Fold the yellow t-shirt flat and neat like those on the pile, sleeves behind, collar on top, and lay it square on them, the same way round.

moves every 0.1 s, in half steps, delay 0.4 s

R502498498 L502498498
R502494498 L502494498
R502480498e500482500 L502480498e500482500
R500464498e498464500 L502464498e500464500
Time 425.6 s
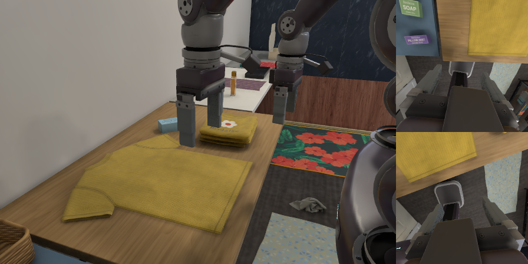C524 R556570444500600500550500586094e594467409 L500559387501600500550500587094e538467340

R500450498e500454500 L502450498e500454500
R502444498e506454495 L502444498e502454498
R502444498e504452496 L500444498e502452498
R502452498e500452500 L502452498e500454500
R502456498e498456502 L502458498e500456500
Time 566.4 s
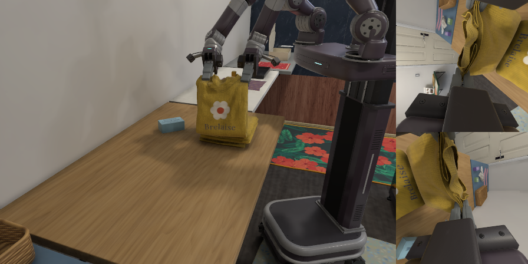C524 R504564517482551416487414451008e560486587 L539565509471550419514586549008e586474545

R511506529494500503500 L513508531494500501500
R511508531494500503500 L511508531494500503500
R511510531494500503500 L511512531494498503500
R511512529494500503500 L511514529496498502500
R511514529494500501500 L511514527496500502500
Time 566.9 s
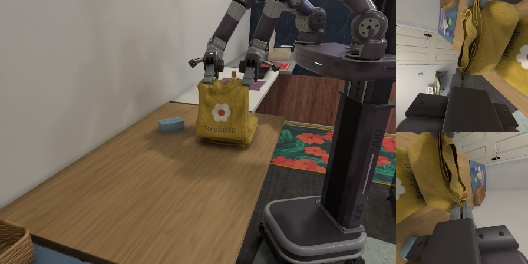C524 R505568523482546413487411456008e558489589 L541569514471546416513589544008e585479550

R513516529496500500500 L511516527494502501500
R511516529496500502500 L513518529494500501500
R511516527494500503500 L513520529494500503500
R511518527494500503500 L511518529496500502500
R511520527494500503500 L510520525496500502500
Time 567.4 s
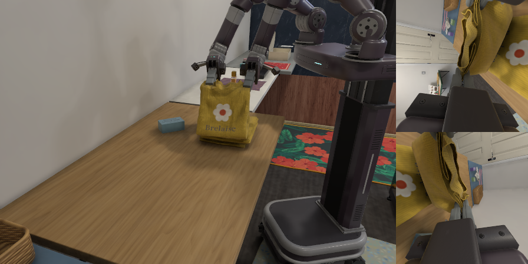C524 R508572531481541411489409460008e556491594 L543573522470541414511591540008e585485558

R513522527494500501500 L510520525494500503500
R510520523494500501500 L510520523
R505512514 L508512515498500500500
L504504504
hold
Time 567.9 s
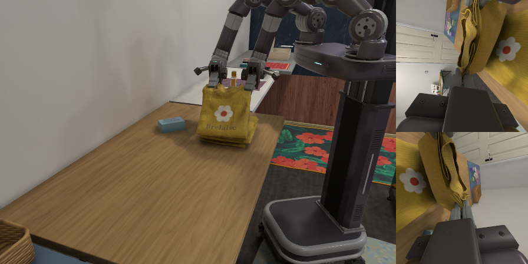C524 R510577539480536409490407465008e554495599 L545578530470536412510593535008e585493565

R504498498500500502500
hold
L502498500
hold
hold
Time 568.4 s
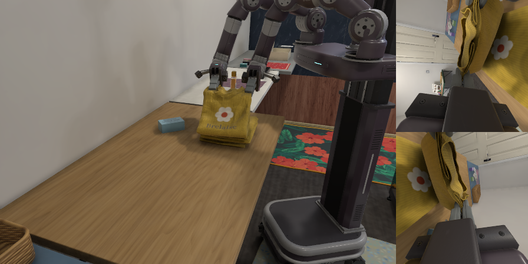C524 R511579541480535408490406467008e552498601 L546581532469535411509594534008e586497568

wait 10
R505508510496500500500 L505508510496500502500
R508518519494500503500 L508518519494500503500
R508522523494500503500 L508524525494500503500
R508522523494500503500 L508524523494500503500
R510524521494500501500 L510526521494500501500
R510524519494500503500 L510524519496500500500
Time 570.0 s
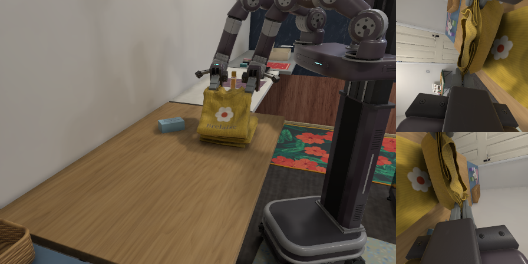C524 R511580542480534408491406467008e552499602 L547581533469534411509594533008e586498569

R508522519494500503500 L508524519496500502500
R508524519 L508524519496500502500
R508524517496500502500 L508524517496500502500
R508524515496500502500 L508524515496500502500
R508522515496500500500 L507524513496500502500
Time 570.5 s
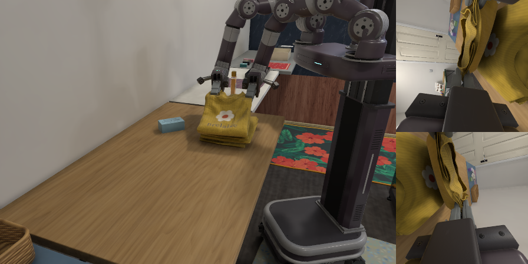C524 R513587548479529406492404472008e550507606 L548588539469529409508596528008e587508574

R506520516496500500500 L505522514496502500500
R507522513494500503500 L505522514496502500500
R507522511 L507522511496500502500
R505520510496502502500 L507520509496500502500
R505518510496502500500 L505518510496500500500
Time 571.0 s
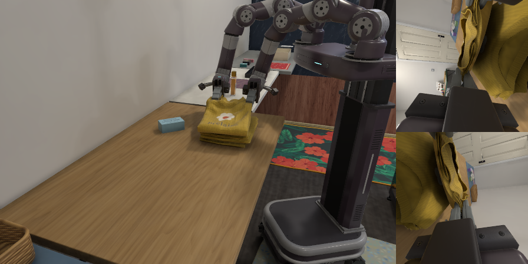C524 R514593553479525405493403476008e549514610 L550595544469524408506597524008e588518578

R505518508496500500500 L505518508496500500500
R505516508496500502500 L505518508
R505516506 L505516508498500502500
R505514506496500502500 L505514506498500502500
R505512506 L504512504496502502500
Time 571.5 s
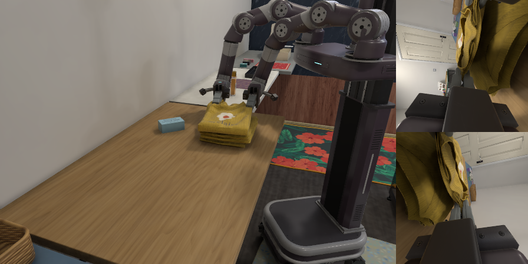C524 R515599557479521405494402480008e549522613 L551601547469521407506598520008e590527580

R502510504498500500500 L502510504
L502506502
hold
hold
hold
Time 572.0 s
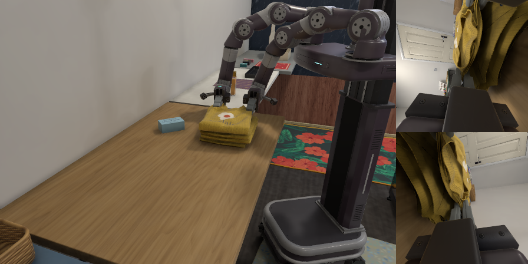C524 R516604559479518404496402483008e549529615 L551605549468518407505598517008e592534580

hold
R502498500 L502498498500498500500
hold
hold
hold
hold
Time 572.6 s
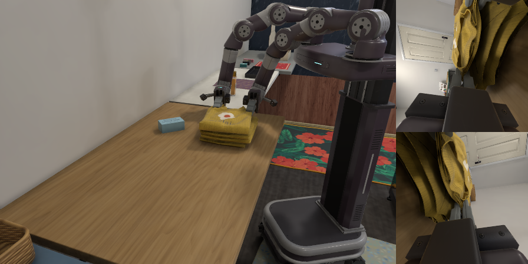C524 R516605559479518404495402483008e549530615 L551606550468517407504598517008e592535580

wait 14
L502498500
hold
hold
hold
hold
R504498500498500500500 Le489496515
R504500504 L504500500498500500500
R505500506498500502500 L504502502496500500500
R505500506496500502500 L502502504
R505500508 L502500504496500502500
R503502508496500500500 L504500502
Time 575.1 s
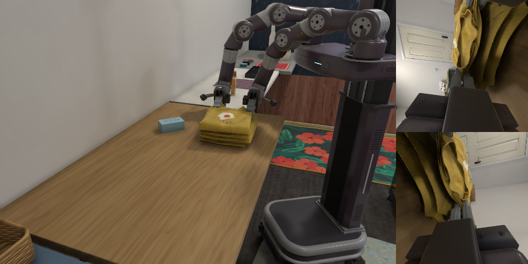C524 R516605559479517404495401484008e549530615 L551606550468517407504598517008e592536580

R503500508496500502500 L504502502496502502500
R505500506496500502500
R502498498500500500500 L502498498500500500500
hold
hold
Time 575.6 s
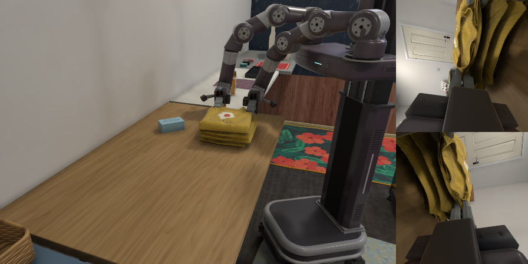C524 R517606561479514403496401487008e549532617 L552607551468514406504599514008e593539580

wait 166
R502494500 L504496500
R502492500500500500510 L504492500500500500510
R502490500500500500505 L502490498500500500505
R502490498500500502511 L502492498
R502490498 L502492498500500500505
R502492498500500500507 L502492498500500500511
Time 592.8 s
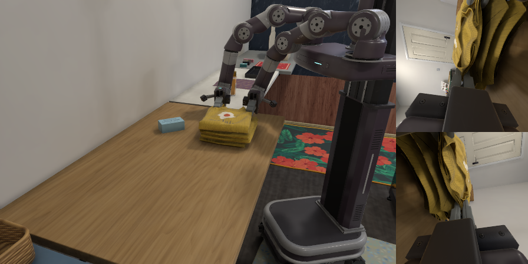C524 R516605561479514403496401487008e550532617 L552607551468514406504599514013e593539580

R502492500 L502492498
R502492498500500500503 L502492500500500502503
hold
R504496500 L504496500
R504496504 L504496502502500500500
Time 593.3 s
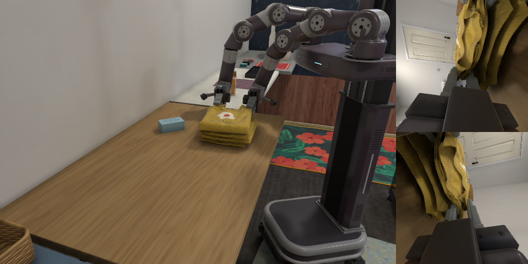C524 R516604561479514403496401487025e549530617 L552605551468514406504599513024e592537581

R505496506502500500500 L505496506504500498500
R505496510506500499500 L505496510506500497500
R507496513508500499500 L505498514508500499500
R508496519508500497500 L508498517510500499500
R508496521508500497500 L508496519512500497500
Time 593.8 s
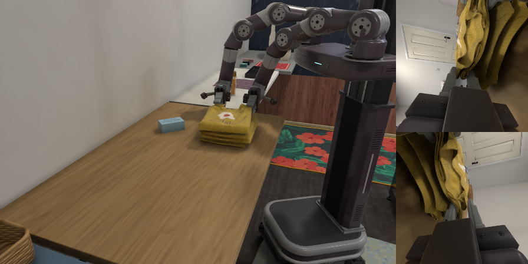C524 R517603562478514403496401487028e549529618 L552604551468515406504599514027e593535581

R508496523510498497500 L508494521512500497500
R510496525510498497500 L510496523514500497500
R509494527510500497500 L510496525514500495500
R511494527512500497500 L510496525514500495500
R511494527512500497500 L508494525516500496500
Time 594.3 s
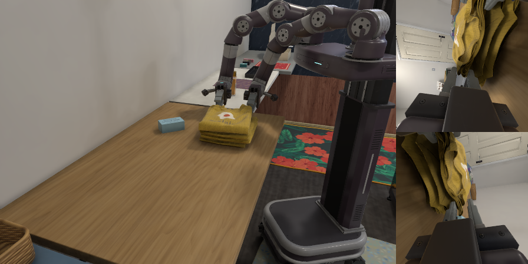C524 R518602567479521405494402480028e549525621 L553603556468523408506597522027e594531583

R510496525512500497500 L508494525516500496500
R508496525512500497500 L508496525514500497500
R508496523510498499500 L508496521512498497500
R508496515506498499500 L508496515510498497500
R505496510504500500500 L505496510506500497500
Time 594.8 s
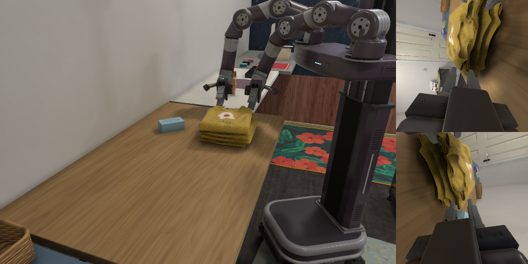C524 R520601574479531407491405471028e550518626 L555603563469536412509593535027e595524585

L504498504
hold
hold
hold
hold
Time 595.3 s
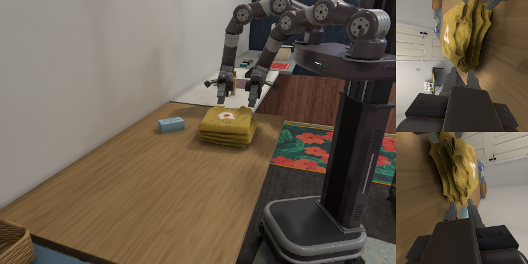C524 R522601579480537409490407464028e550513629 L556602568471543415512590542027e596520586

hold
L502500496
hold
R502498500 L502498498
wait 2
R502488498504498500497 L502490498502500500497
R502478498506498497493 L502480496504500500500
R502472496508498497500 L502472496506500499495
R504470496508498499495 L502470496506500499492
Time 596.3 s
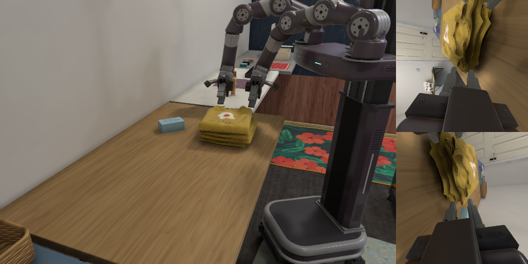C524 R522601580480537409490407464028e550513629 L556602568471543415512590542027e597520586

R502470496510496499500 L499470494506500499500
R501470494510496497497 L499470490506500497497
R501474490510494497500 L497474490506500497500
R499476488508494499497 L497476488504500500496
R498478482506494499500 L494478484504502500500
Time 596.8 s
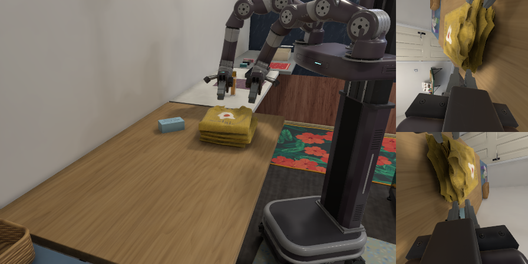C524 R522596579482542411489409460016e551506628 L556597567471547417513588545016e596513585

R500480478506494499500 L492480481504502500500
R497482472506494499500 L492482475504502498500
R497484468506494499497 L489482471
R497486464506494499500 L487484469504502500500
R496486462506494499495 L487488469504502500491
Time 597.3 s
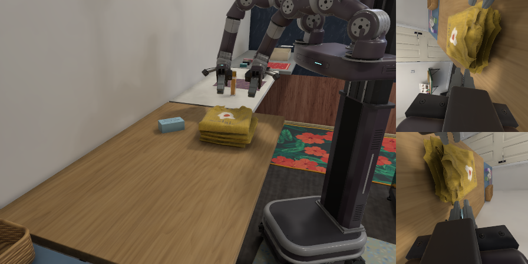C524 R521590577486549414490413452010e552497624 L555591565471551419514586549009e596503583

R496490462504496500500 L487490469
R497492464504496500500 L489492469502500500500
R497494466504496500500 L489496473
R499496472 L492496477502502500500
R500498482 L497498486502502500500
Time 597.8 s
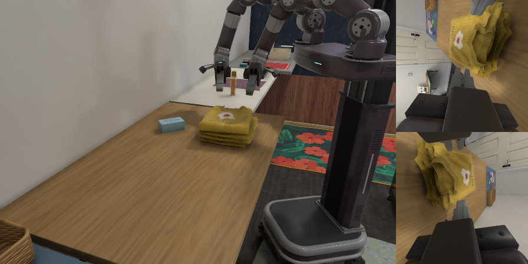C524 R520586568491554416492416447000e553493617 L551587557470554422516584552000e593496577

R501498494500500500500 L499498494
L502498498
hold
R502500498
R503506494494500501500 L500504496492500503500
